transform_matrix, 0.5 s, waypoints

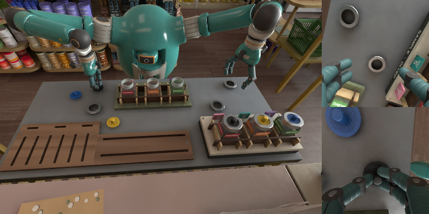R 323 -262 27, 0 0 -100, -100 2 0, 6, tips 0 -11 144, 12 11 146, -12 11 146. L 453 336 154, 0 -1 -100, 95 32 0, 77, tips 0 48 145, 12 -47 147, -12 -47 147. Base. Camera 941 -35 595, -63 9 -77, 10 99 4
right matrix: -0.020 -1.000 0.001 0.323 -1.000 0.020 0.002 -0.262 -0.002 -0.001 -1.000 0.027; gripper: 0.006; thumb: 0.000 -0.011 0.144; index: 0.012 0.011 0.146; middle: -0.012 0.011 0.146
left matrix: -0.318 0.948 0.000 0.453 0.948 0.318 -0.006 0.336 -0.006 -0.002 -1.000 0.154; gripper: 0.077; thumb: 0.000 0.048 0.145; index: 0.012 -0.047 0.147; middle: -0.012 -0.047 0.147
base: 0.000 0.000 0.000

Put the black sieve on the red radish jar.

right matrix: -0.020 -1.000 0.000 0.323 -1.000 0.020 0.002 -0.261 -0.002 0.000 -1.000 0.044; gripper: 0.000; thumb: 0.000 -0.004 0.141; index: 0.012 0.006 0.144; middle: -0.012 0.004 0.144
left gripper: 0.078; index: 0.012 -0.048 0.147; middle: -0.012 -0.048 0.146
